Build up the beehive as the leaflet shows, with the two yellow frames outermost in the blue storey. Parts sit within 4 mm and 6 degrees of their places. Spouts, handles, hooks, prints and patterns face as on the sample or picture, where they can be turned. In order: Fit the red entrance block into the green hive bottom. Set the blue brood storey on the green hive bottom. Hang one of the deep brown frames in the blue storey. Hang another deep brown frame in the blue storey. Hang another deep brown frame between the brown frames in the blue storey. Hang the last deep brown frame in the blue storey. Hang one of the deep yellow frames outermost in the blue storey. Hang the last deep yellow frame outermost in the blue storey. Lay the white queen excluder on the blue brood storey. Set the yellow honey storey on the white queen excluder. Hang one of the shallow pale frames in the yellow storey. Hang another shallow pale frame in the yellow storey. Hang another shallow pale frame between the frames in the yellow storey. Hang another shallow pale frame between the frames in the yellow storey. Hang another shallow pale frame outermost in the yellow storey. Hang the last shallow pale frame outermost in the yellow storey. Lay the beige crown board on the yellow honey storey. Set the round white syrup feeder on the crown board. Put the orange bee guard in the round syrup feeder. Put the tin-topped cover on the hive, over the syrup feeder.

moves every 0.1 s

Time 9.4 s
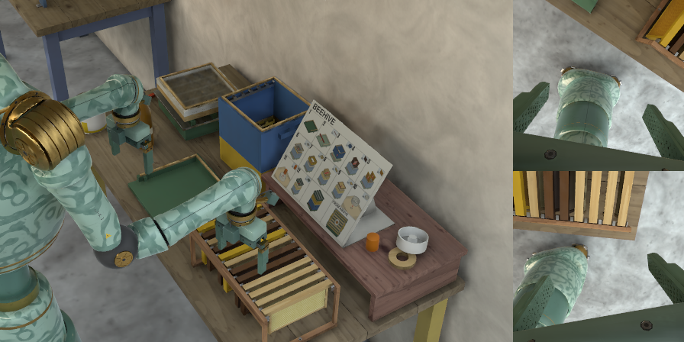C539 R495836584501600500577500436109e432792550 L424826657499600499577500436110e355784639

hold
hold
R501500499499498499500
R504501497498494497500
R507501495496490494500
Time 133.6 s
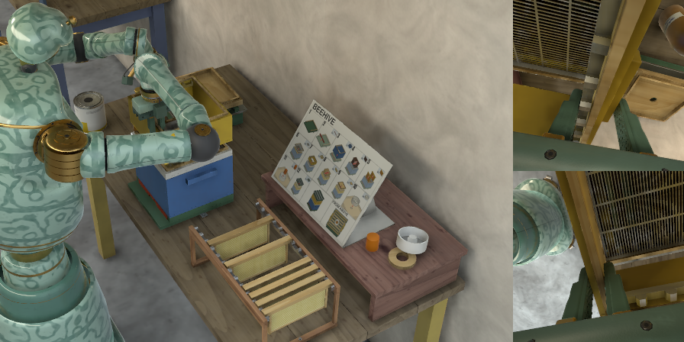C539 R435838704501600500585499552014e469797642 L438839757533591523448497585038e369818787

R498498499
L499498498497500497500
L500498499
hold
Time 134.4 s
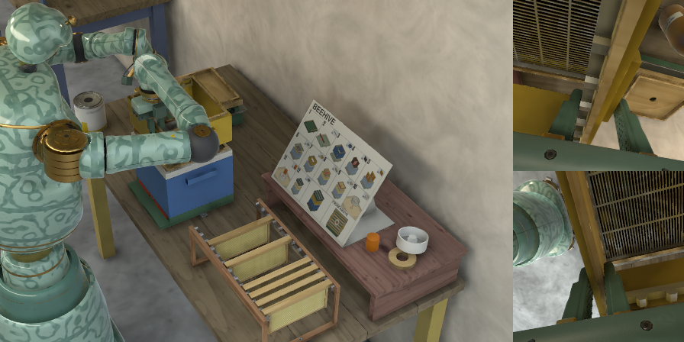C539 R434839704500600501585499552014e469798642 L438839757534591524448497585038e369819787

R499504500501500500500 L498503500e497500501
R498505500502500499500 L498503500500500498500e495499503
R498505501 L498502500e496499503
L499501500e497500501
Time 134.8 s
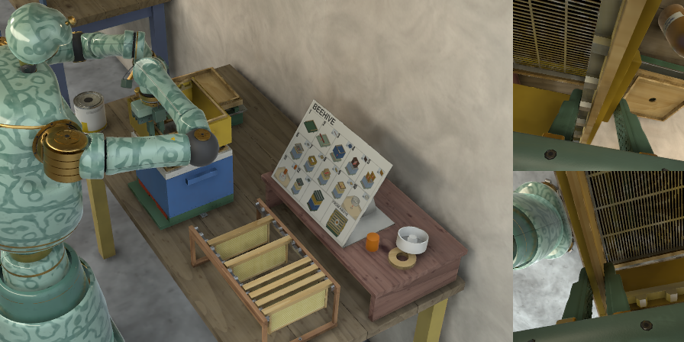C539 R434841705501600502585498552014e469801642 L437841758534591525448497585038e368818788

hold
hold
hold
R500498500499500500500 L499500500498500499500
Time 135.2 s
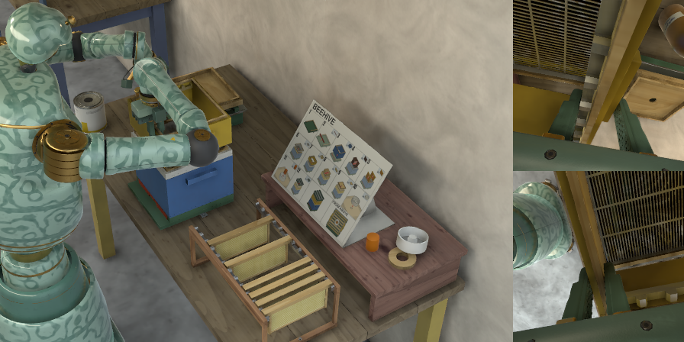C539 R434841705501600502586498552014e469801642 L437841758534591524448497585038e367818788

R500499500498500500500 L499504501497500499500
R501500501496500500500 L499507502495500499500
R501501502496500500500 L500509502495500499500
R501503501497500500500 L500508501496500499500
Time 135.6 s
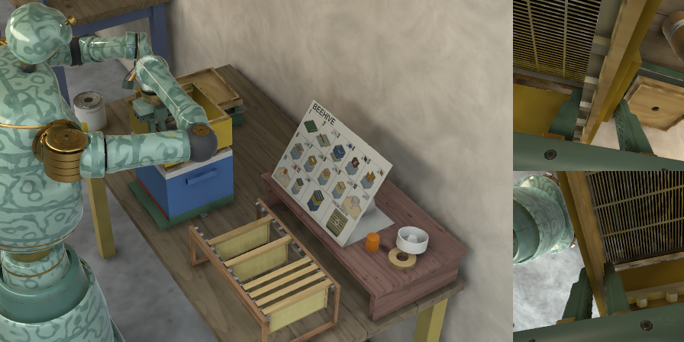C539 R435842706500600496585502552014e468799644 L437846759534592519447502585038e365822787

R500505500 L499506500
R499504498 L499504498
R499503496 L498502496
R499504496501500499500 L498501496501500499500
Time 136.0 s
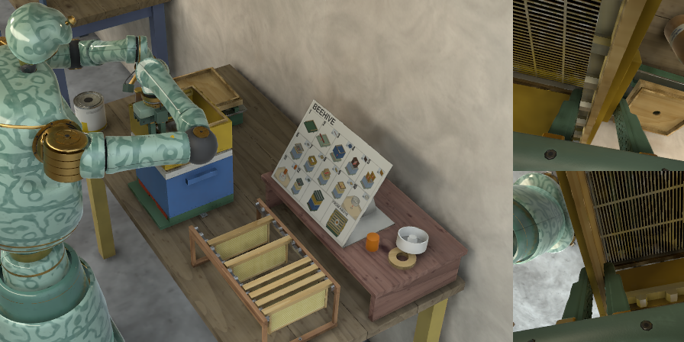C539 R435845705500600496585502553014e468801644 L437848758533592519447502585038e364824787

R499506497503500499500 L499500497502500498500
R499506498503500499500 L499500498502500498500
R499504499502500499500 L499500499
R499502499 L499499499500500499500
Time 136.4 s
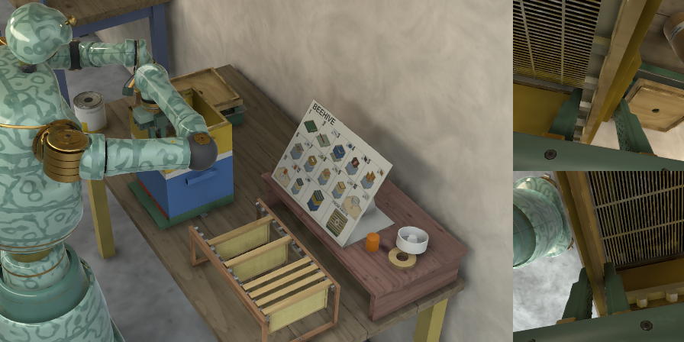C539 R435847705501600500585499552014e468804642 L437849758534591522447500585038e364825786

hold
hold
hold
R500500500499500499522 L499499500500500500524
hold
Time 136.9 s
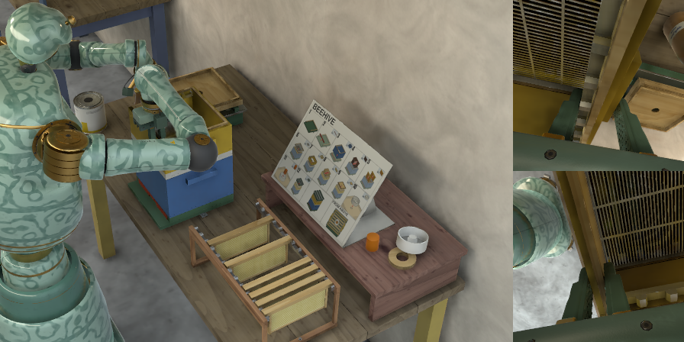C539 R435848705501600500585499552020e468805642 L437849758534591522447499585045e364825786

hold
R499499499 L500500499
R499498499 L500499499
R500491499 L499492499
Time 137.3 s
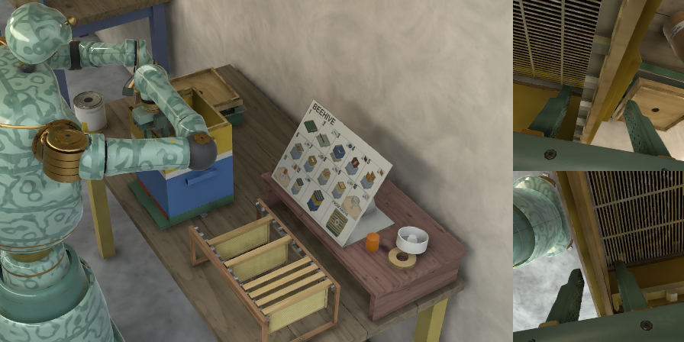C539 R434847705502600499585499552036e468804642 L437849758534591522447499585062e365824786

R501481499500501500500 L498483500499499500500
R506468494501505500500e505476494 L496475502498494503500
R512461487501510501484 L493472504496488506500
R518467481502515501500 L492475505494485508500
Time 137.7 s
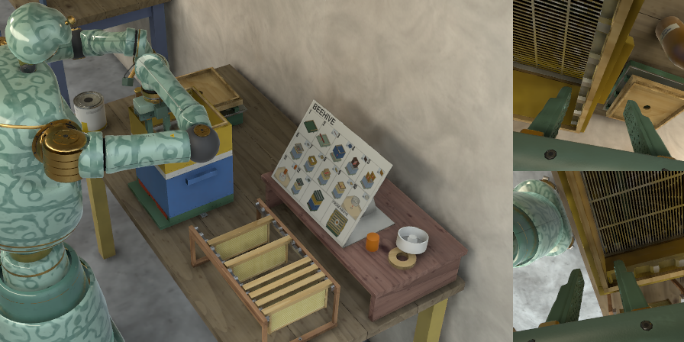C539 R437836702501600500589499546030e470795639 L436840758529593522440500580062e368814790

R522479478502518501500 L491480505493484508500
R524490476502520501500 L491484505493483508500
R524496476502520501500 L491487505493483507500
R525501475502520501500e502504462 L491489504492483507500
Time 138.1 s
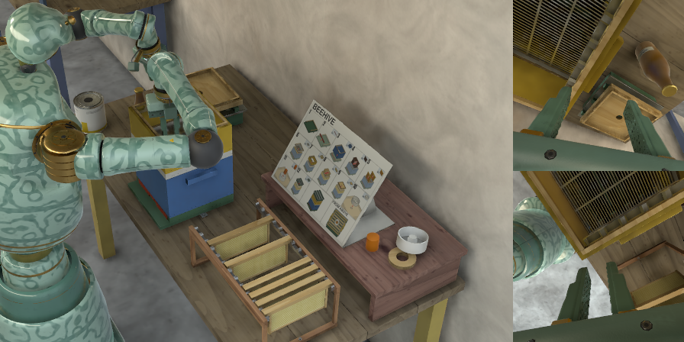C539 R447830693500600504598499520020e472789624 L432833761513598518423499564062e369800792

R525505476502519500500e500508464 L491489504491484506500
R525509476502519500500 L492490504491484505500
R524510476502520500500 L492490503491484505500
R524512476502520499500 L492491503491483505500
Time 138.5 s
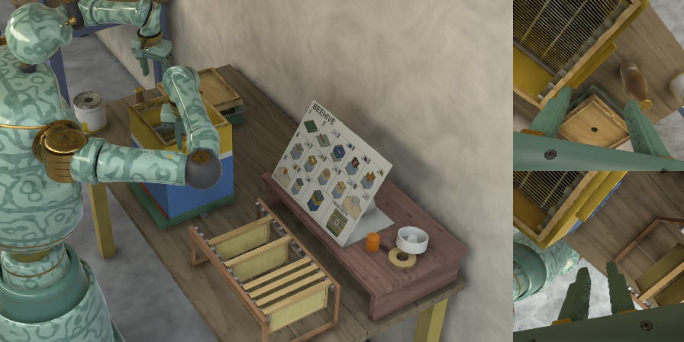C539 R457834682501600507600500492020e471793609 L429829762503600507410499543062e367793794

R525514476502520499500 L492490504490483504500
R525516476502519499500 L492490504490484503500
R525516476502519499500 L493490504490484503500e491497504
R525516476501520499500 L494490502490484502500
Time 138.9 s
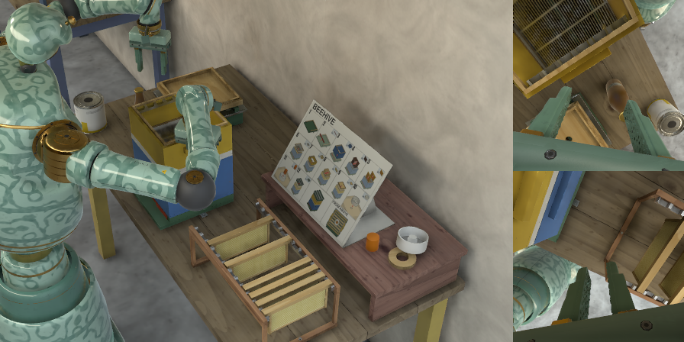C539 R468840673504599510593500464020e468796596 L426825764497600492402499521062e363790796

R525517476501520499500 L494490503490483501500
R525518476502520499500 L493490504490483501500
R525518475502519498500 L493490504489484500500
R526518475502519498500 L494489503489484499500
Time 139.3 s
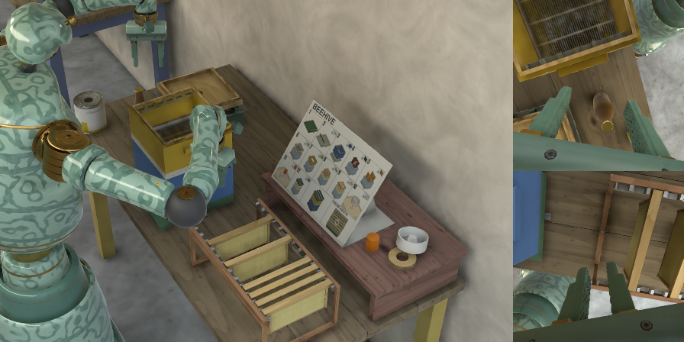C539 R479848662508599510579500439020e463799585 L423821765500597477400499496062e357789798

R525517476501520498500 L495489503490484499500
R524517476501519498500 L495490503490484499500
R523516477501518498500 L495490503490483498500
R518512482501514499500 L496489504490483497500
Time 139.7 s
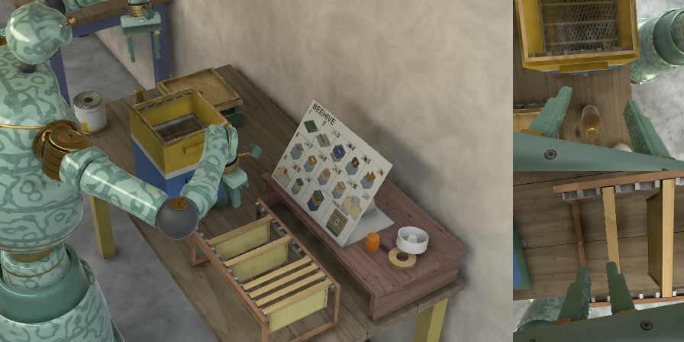C539 R489855652513599509559500420020e459800579 L421817767509593464404499473062e349790801

R512507488501509499500 L496489504490484496500
R506503495500505499500 L496489505491484496500
L496489505491484495500
L496489505491484495500
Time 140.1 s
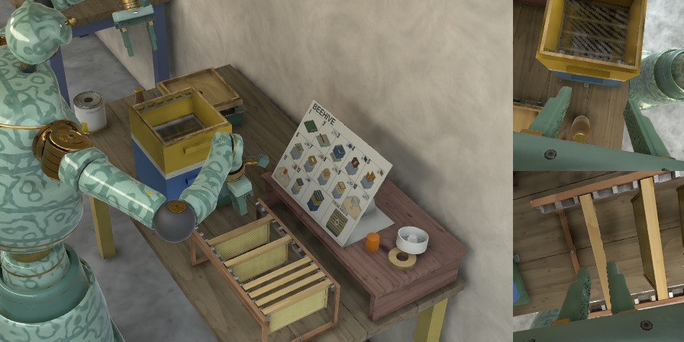C539 R493857649515599508552499414020e459801577 L420812769524586456413499451062e340791802

L496489505491483494500
L496489505492483494500
L496489506492484493500
L497489506492484492500
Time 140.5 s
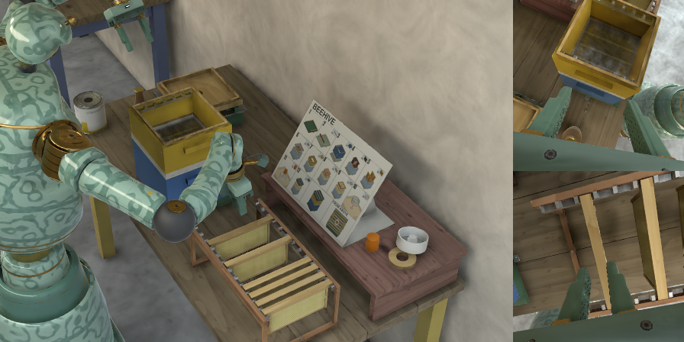C539 R493857649515599508552499414020e459801577 L419808771543578454428499431062e328792802

L497489506493484492500
L497488506494484492500
L497489506494485492500
L497491505496488494500
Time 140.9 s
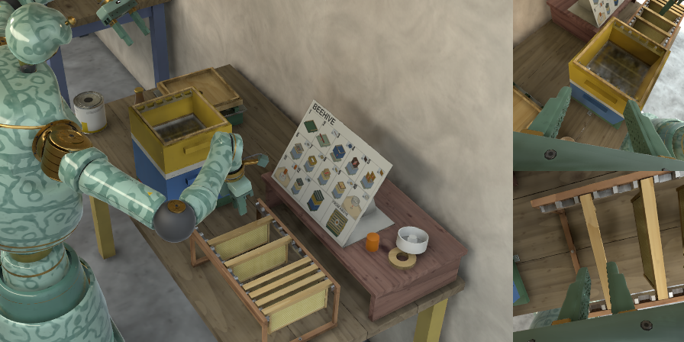C539 R493857649515599508552499414020e459801577 L418803774561568460446499416062e316792801

L498494504497492496500
R500500499 L499497502
hold
hold
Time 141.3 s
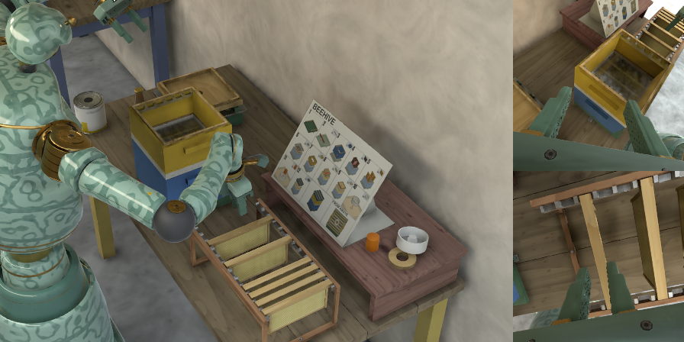C539 R493857649515599508552499414020e458801577 L417802775567565462452499412062e313791800

hold
R499506500
R500514500
R500526500501499500500
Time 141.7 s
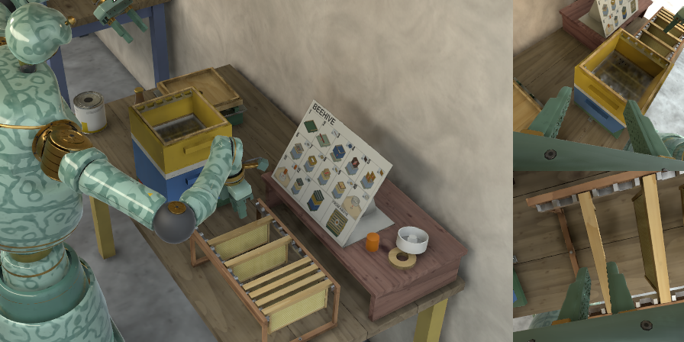C539 R493861649515599508552499415020e458802577 L417802775566565462452499413062e313791800

R500534501
R499533500
R499527500
R500520500
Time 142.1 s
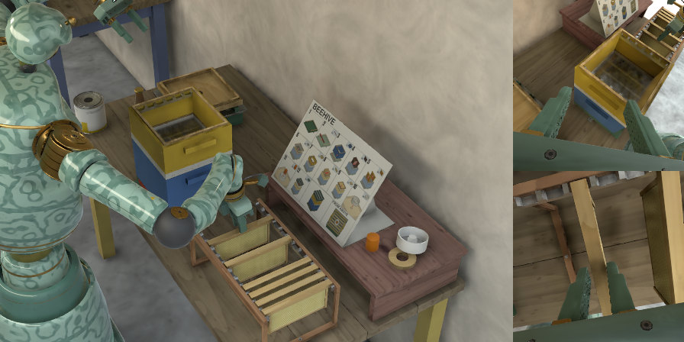C539 R493874650515599509553500415020e458807578 L417802775566565462452499413062e313791800

R500514500
R500508500
hold
hold
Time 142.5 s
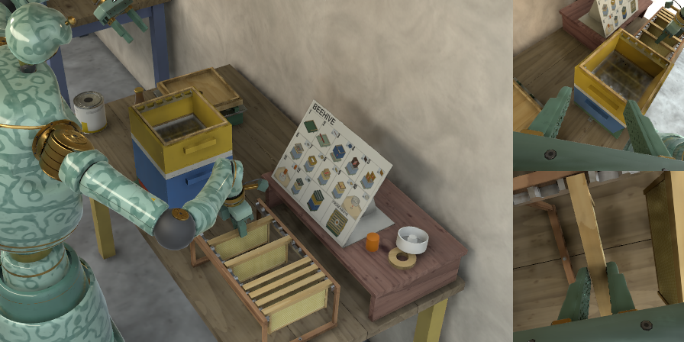C539 R493877650515598509553500415020e458808579 L417802775566565462451499413062e313791800

R500499499500500500480
hold
hold
R499499500
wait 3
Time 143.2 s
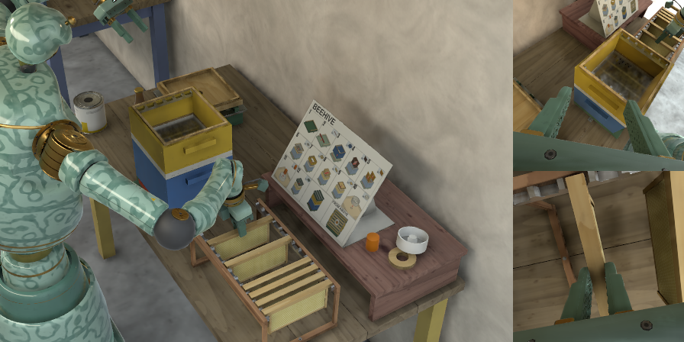C539 R493877650515599509553500415016e458808579 L417802775566565462451499413062e313791800

R500492500
R500482500
R500466500
R500455500
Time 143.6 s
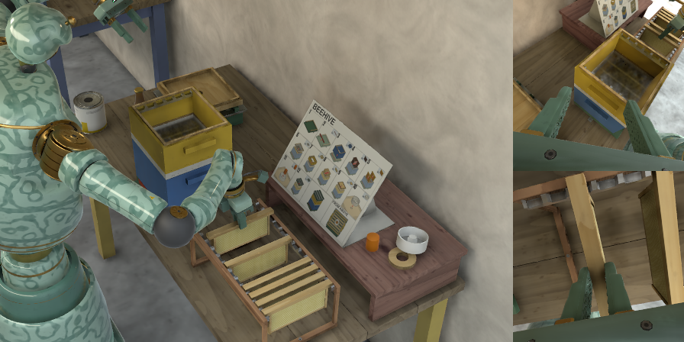C539 R493868650515598509553500415016e458806578 L417802775566565462451499413062e313791800

R499447501
R498446504500498500500
R495447512500493500500
R491451521500489500500
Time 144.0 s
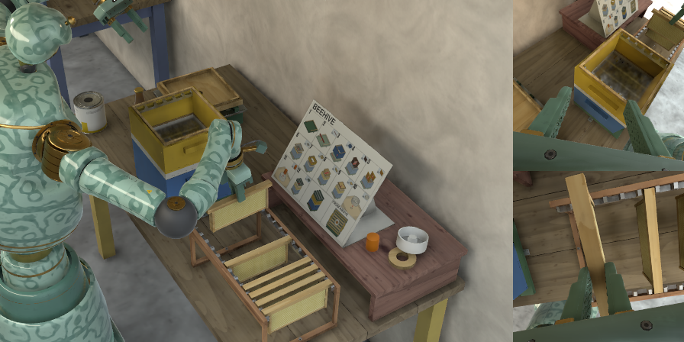C539 R491846653515598510558500418016e459799578 L417802775566565462452499413062e313791800

R488456529499486500500
R486460534499483500500
R485463536500481500500
R485466536500481501500
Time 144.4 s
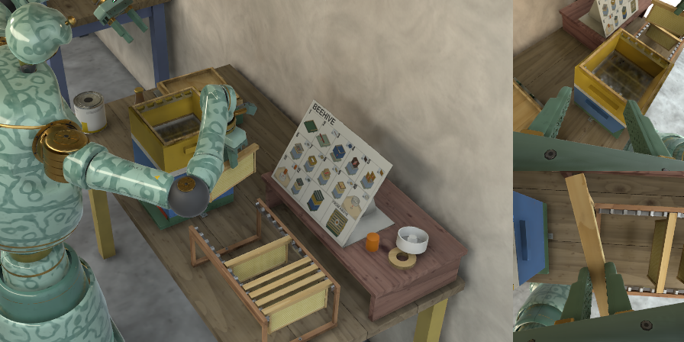C539 R486830667512598513576499435016e466793589 L417802775566565462452499413062e313791800

R485469536500481501500
R485472537500481500500
R485476536501482500500
R485479536501482500500
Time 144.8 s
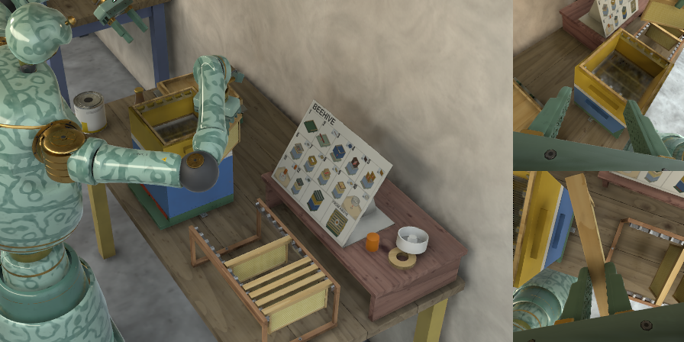C539 R479819682507599515591500458016e470788603 L417802775566565462452499413062e313791800

R485483536500481500500
R485487536500481500500
R485491536501482499500
R485493536501482500500
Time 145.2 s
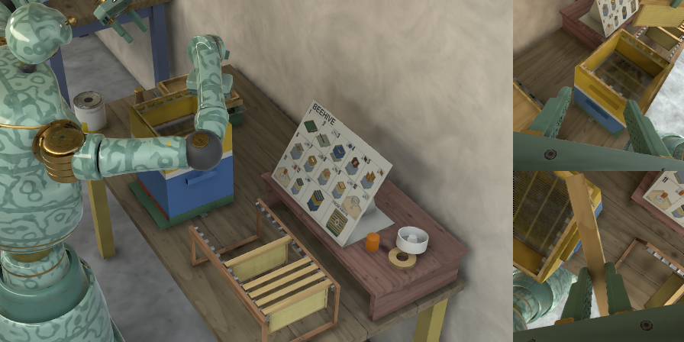C539 R473814697503599516599499484016e472785618 L417802775566565462452499413062e313791800

R485496536501481500500e499504538
R485498536500481500500e497506539
R485500536500482499500
R485499536501482499500
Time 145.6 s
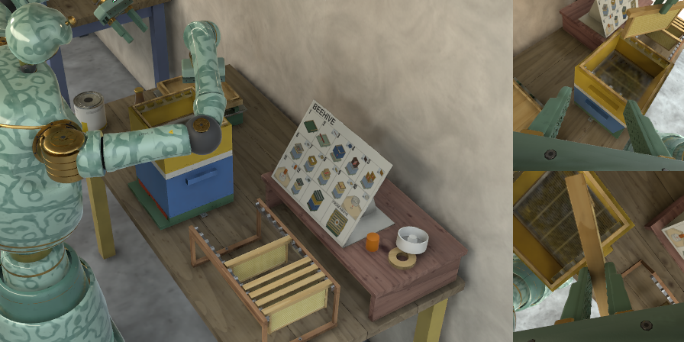C539 R467813713499599516599499511016e471786635 L417802775566565462452499413062e313791800

R485499536501481500500
R485500536501481500500
R485500536500482500500
R485501535500482500500e483506539
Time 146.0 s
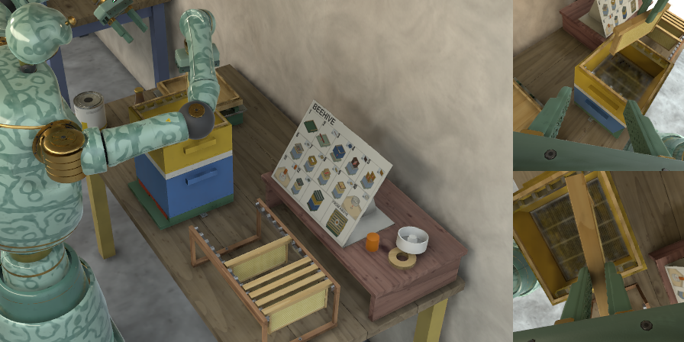C539 R461813728494599515593500538016e466787651 L417802775566565462452499413062e313791800

R487502531501484499500
R490504525501487499500
R494506514501493500500
R497508506501497500500
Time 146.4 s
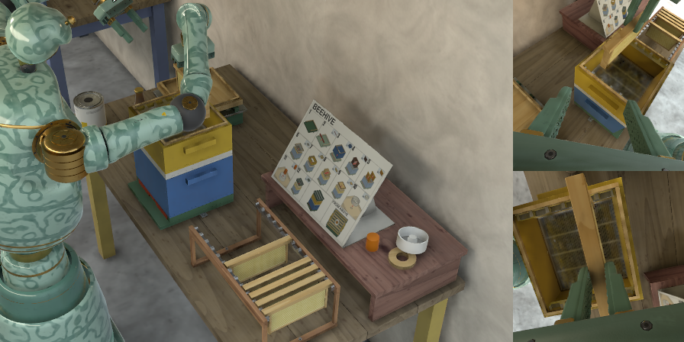C539 R457816737492599514585500552016e460789662 L417802775566565462451499413062e313791800

R499506501
hold
hold
hold
R500505499
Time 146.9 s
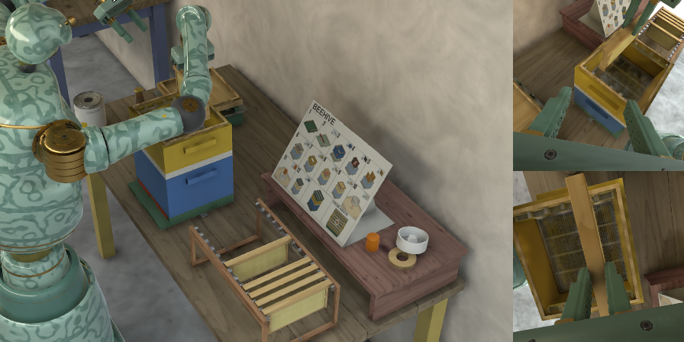C539 R457817737492599515585499552016e460791662 L417802775566565462451499413062e313791800

R500512499500500501500
R500523500501500501500
R500532501502500502500
R499537501502500502500
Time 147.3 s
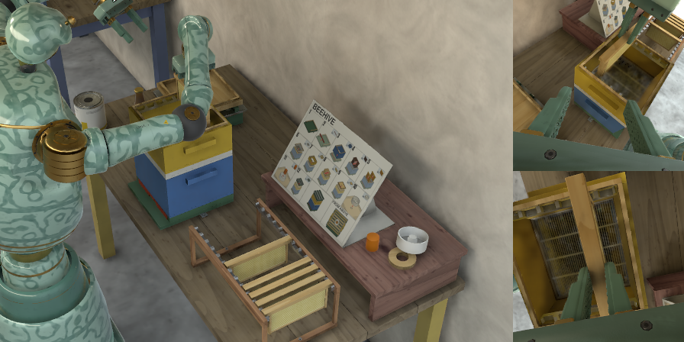C539 R457826737490598516585500552016e460798661 L417802775566565462452499413062e313791800

R499536501
R500527500501500501500e496524497
R500517499
R500509498
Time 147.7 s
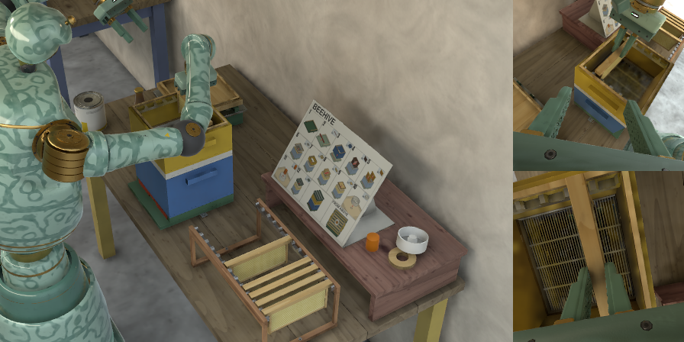C539 R458838738489598517585501552016e459808660 L417802775566565462451499413062e313791800

R501506498500501499500
R501508498498500498500
R500511499496500498510
R500508499497500498504
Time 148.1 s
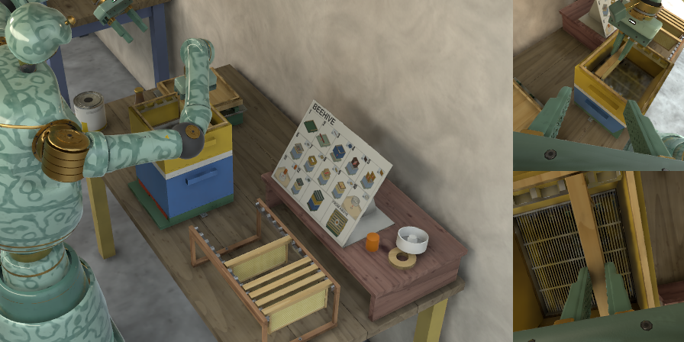C539 R458842737491599514585501552022e459809660 L417802775566565462452499413062e313791800

hold
hold
hold
hold
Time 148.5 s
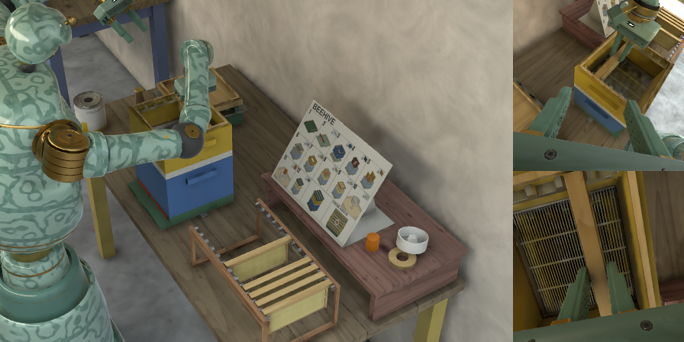C539 R458842737492599514585500552020e458809660 L417802775566565462451499413062e313791800

hold
R500491499
R501482496500502500500
R506474483500507500500
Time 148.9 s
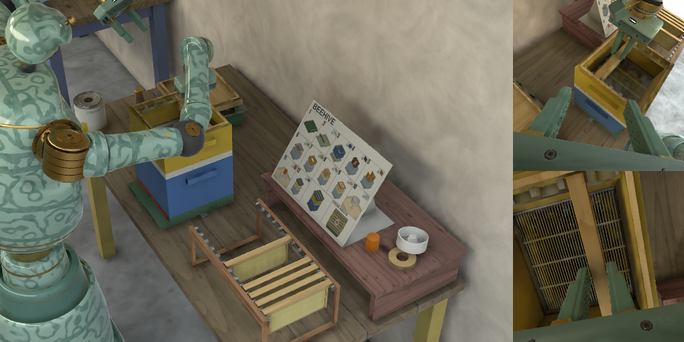C539 R458839737492599514586500551020e459807660 L417802775566565462451499413062e313791800

R513473470500512500500
R518478460500516500500
R520487455500518500500
R520494453500519500500e516497453
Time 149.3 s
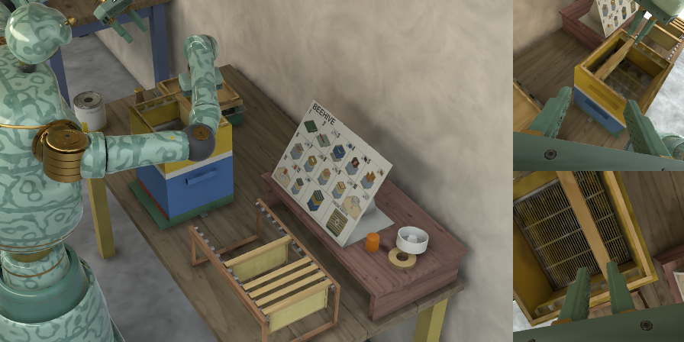C539 R465830722495599516595499532020e467801645 L417802775566564462451499413062e313791800

R520498453499520501500e512500453
R520503453499520501500
R520506453499520500500
R520508453500519500500
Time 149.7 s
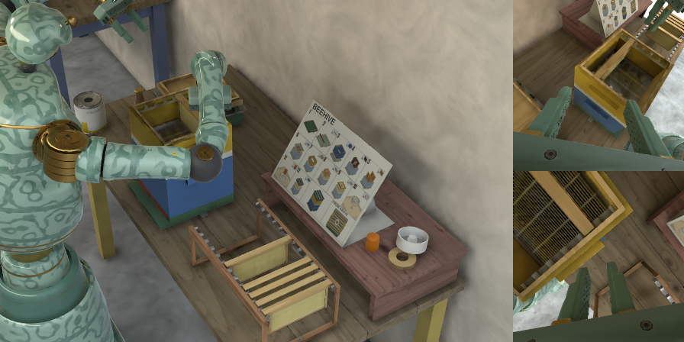C539 R473831703500599517600499504020e471801625 L417802775566564462451499413062e313791800

R520510453500519500500
R520513453499519501500
R520515454499520501500e492508455
R519517454500520500500
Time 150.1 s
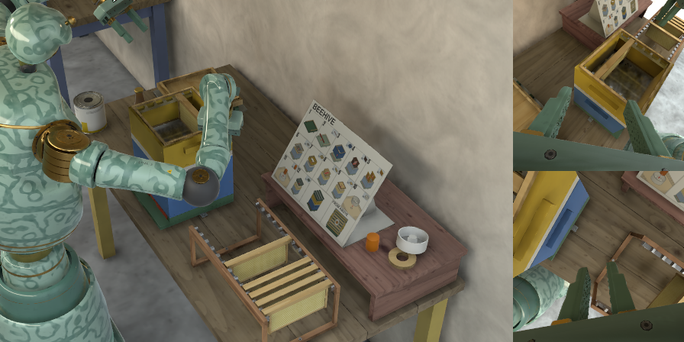C539 R482836683504599516597500476020e470803605 L417802775566564462451499413062e313791800

R519517454500519499500
R520517453499519500500
R520517453499519500500
R520518454499519500500
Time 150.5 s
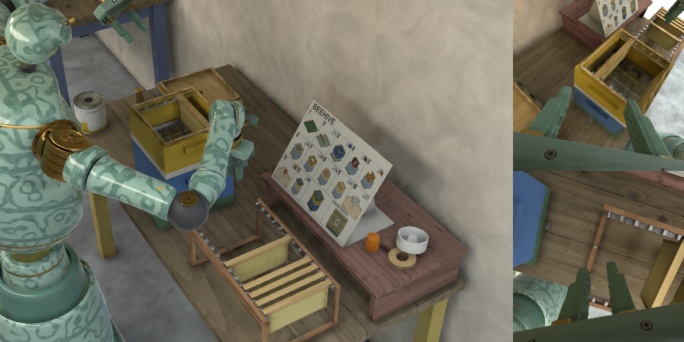C539 R490844664509599514587500450020e464804588 L417802775566565462451499413062e313791800

R519518454500519500500
R519517454500519500500
R519517453500519500500
R519517454500519499500
